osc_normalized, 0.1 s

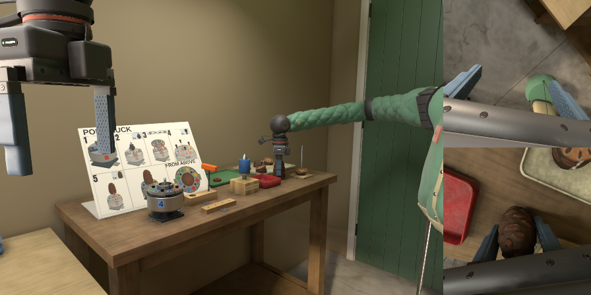R 594 -491 34, 0 0 -100, 7 -100 0, 54. L 705 565 295, 0 0 -100, 0 -100 0, 110. Base. Camera 447 827 350, 30 -94 -16, -95 -30 -1

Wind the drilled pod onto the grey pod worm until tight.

[0.000, -0.001, 0.032, -0.001, 0.004, 0.000, 0.20, 0.000, 0.000, 0.000, 0.000, 0.000, 0.000, -1.00, 0.000, 0.000, 0.000]
